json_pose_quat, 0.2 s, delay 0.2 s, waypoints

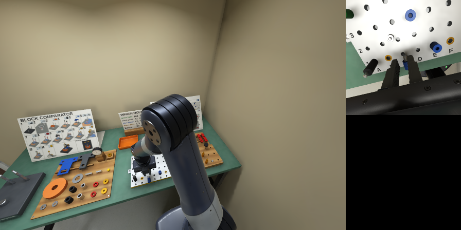R 367 192 41, -1 0 -100, 1 -100 0, 19. Base. Camera 25 133 706, 76 -20 -61, -25 -97 0
{"arm": {"position": [0.367, 0.192, 0.041], "rotation": [0.000, -1.000, -0.003, 0.003], "gripper": 0.019}, "base": [0.000, 0.000, 0.000]}

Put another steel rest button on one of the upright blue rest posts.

{"arm": {"position": [0.359, 0.122, 0.081], "rotation": [0.000, -1.000, -0.003, 0.002], "gripper": 0.022}, "base": [0.001, 0.000, 0.000]}
